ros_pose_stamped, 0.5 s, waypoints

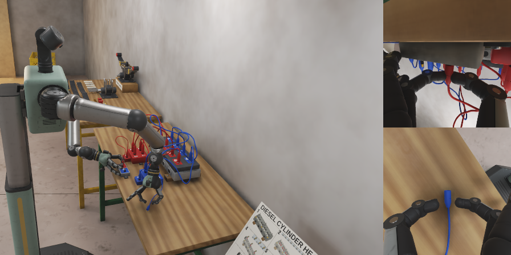R 469 -363 31, -23 -34 -91, -85 52 2, 24, tips 0 -22 129, 23 103 129, 0 20 131, -23 103 129. L 439 38 51, 86 -47 -19, 49 87 8, 5, tips 0 14 128, 23 -81 143, 0 -8 130, -23 -77 145. Base. Camera 12 -1651 1026, 42 82 -38, 90 -42 9
right_pose: {position: {x: 0.4692, y: -0.3626, z: 0.0310}, orientation: {x: 0.482, y: -0.851, z: 0.092, w: 0.187}}
right_gripper: {position: 0.0239}
right_thumb: {thumb_x: 0.0000, thumb_y: -0.0217, thumb_z: 0.1290}
right_index: {index_x: 0.0230, index_y: 0.1027, index_z: 0.1291}
right_middle: {middle_x: 0.0000, middle_y: 0.0199, middle_z: 0.1308}
right_ring: {ring_x: -0.0230, ring_y: 0.1025, ring_z: 0.1289}
left_pose: {position: {x: 0.4387, y: 0.0385, z: 0.0514}, orientation: {x: 0.223, y: 0.740, z: -0.131, w: 0.621}}
left_gripper: {position: 0.0048}
left_thumb: {thumb_x: 0.0000, thumb_y: 0.0144, thumb_z: 0.1278}
left_index: {index_x: 0.0230, index_y: -0.0813, index_z: 0.1432}
left_middle: {middle_x: 0.0000, middle_y: -0.0081, middle_z: 0.1304}
left_ring: {ring_x: -0.0230, ring_y: -0.0772, ring_z: 0.1447}
base: {forward: 0.0000, left: 0.0000, turn_left: 0.000}

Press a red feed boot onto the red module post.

right_pose: {position: {x: 0.4701, y: -0.3625, z: 0.0312}, orientation: {x: 0.482, y: -0.851, z: 0.092, w: 0.188}}
right_gripper: {position: 0.0242}
right_thumb: {thumb_x: 0.0000, thumb_y: -0.0216, thumb_z: 0.1288}
right_index: {index_x: 0.0230, index_y: 0.1033, index_z: 0.1288}
right_middle: {middle_x: 0.0000, middle_y: 0.0202, middle_z: 0.1304}
right_ring: {ring_x: -0.0230, ring_y: 0.1032, ring_z: 0.1289}
left_pose: {position: {x: 0.4377, y: 0.0382, z: 0.0495}, orientation: {x: 0.224, y: 0.740, z: -0.128, w: 0.621}}
left_gripper: {position: 0.0073}
left_thumb: {thumb_x: 0.0000, thumb_y: 0.0165, thumb_z: 0.1281}
left_index: {index_x: 0.0230, index_y: -0.0809, index_z: 0.1427}
left_middle: {middle_x: 0.0000, middle_y: -0.0089, middle_z: 0.1301}
left_ring: {ring_x: -0.0230, ring_y: -0.0776, ring_z: 0.1450}
base: {forward: -0.0001, left: 0.0000, turn_left: 0.000}
